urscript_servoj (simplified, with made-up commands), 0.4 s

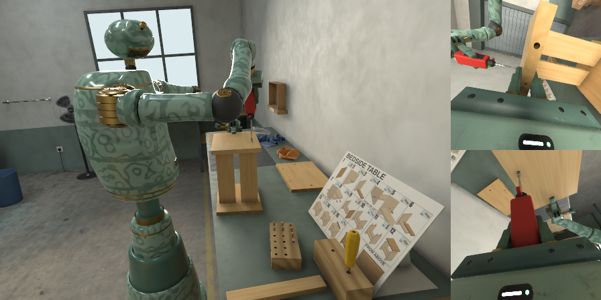R joints 88 17 -59 94 120 -111 41, 470 22 1297, 18 46 -87, -94 35 -1, 42. L joints 81 56 -118 85 -144 -81 -18, 412 179 1111, -9 -100 0, 0 0 -100, 18. Torso joints 462. Base. Camera 284 -994 1443, 7 94 -32, 99 -9 -7
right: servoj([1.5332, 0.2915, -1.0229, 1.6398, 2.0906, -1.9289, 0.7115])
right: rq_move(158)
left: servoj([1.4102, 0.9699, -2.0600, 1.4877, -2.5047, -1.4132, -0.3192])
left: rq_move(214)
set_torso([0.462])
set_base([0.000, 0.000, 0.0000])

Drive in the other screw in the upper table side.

right: servoj([1.5190, 0.2913, -1.0304, 1.6441, 2.0670, -1.9188, 0.7248])
right: rq_move(253)
left: servoj([1.4097, 0.9690, -2.0614, 1.4868, -2.5068, -1.4124, -0.3189])
left: rq_move(255)
set_base([0.000, 0.000, -0.0003])
